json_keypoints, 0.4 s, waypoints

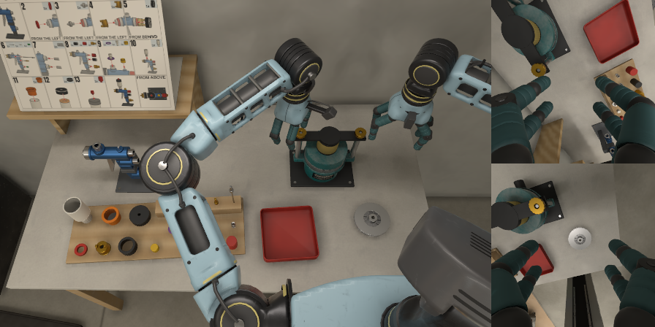R 480 -105 299, -1 0 -100, -27 -96 1, 83, tips 19 -49 131, 19 50 131, -19 50 131, -19 -50 131. L 491 135 296, -1 0 -100, -89 45 1, 52, tips 19 34 131, 19 -34 131, -19 -34 131, -19 35 131. Base. Camera -10 200 1032, 49 5 -87, 2 -100 -4
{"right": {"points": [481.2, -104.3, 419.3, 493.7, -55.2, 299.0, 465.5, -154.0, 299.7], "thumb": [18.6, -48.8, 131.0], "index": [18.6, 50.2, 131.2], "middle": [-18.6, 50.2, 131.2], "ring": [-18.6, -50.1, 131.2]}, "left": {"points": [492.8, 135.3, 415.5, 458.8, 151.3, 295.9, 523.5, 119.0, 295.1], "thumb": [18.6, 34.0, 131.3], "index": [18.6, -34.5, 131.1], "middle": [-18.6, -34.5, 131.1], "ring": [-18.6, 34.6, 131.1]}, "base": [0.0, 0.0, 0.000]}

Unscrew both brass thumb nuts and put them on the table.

{"right": {"points": [537.2, -47.0, 358.8, 553.7, -16.5, 238.9, 519.8, -77.0, 238.8], "thumb": [18.6, -30.0, 131.3], "index": [18.6, 32.8, 131.4], "middle": [-18.6, 32.8, 131.4], "ring": [-18.6, -32.8, 131.4]}, "left": {"points": [563.2, 116.5, 359.5, 550.2, 123.1, 239.5, 575.9, 109.3, 239.5], "thumb": [18.6, 9.7, 125.3], "index": [18.6, -1.0, 122.0], "middle": [-18.6, -1.0, 122.0], "ring": [-18.6, 1.1, 122.0]}, "base": [0.0, 0.3, 0.000]}
